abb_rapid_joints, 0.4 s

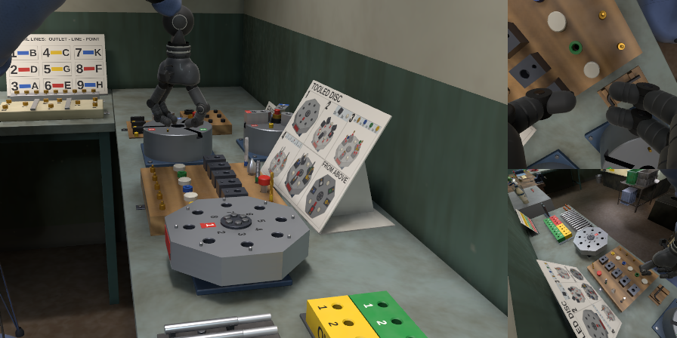R joints -24 131 34 128 -67 30 37, 573 -362 967, 0 1 -100, -47 88 0, 33, tips 0 -29 159, 15 27 160, -15 27 160. Torso joints 496. Camera -166 -1609 1356, 59 74 -33, 79 -61 3
MoveAbsJ [-24.2,131.1,33.7,127.9,-67.0,29.7,37.0], vmax, fine, tool0;
g_MoveTo 33.3;
Set_thumb [0.0,-29.2,159.2];
Set_index [15.2,26.6,160.2];
Set_middle [-15.2,26.6,160.2];
Set_torso [496.1];

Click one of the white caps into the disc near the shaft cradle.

MoveAbsJ [-26.0,130.5,32.6,129.0,-65.4,27.0,34.8], vmax, fine, tool0;
g_MoveTo 33.6;
Set_thumb [0.0,-29.1,158.2];
Set_index [15.2,27.0,160.3];
Set_middle [-15.2,27.0,160.3];
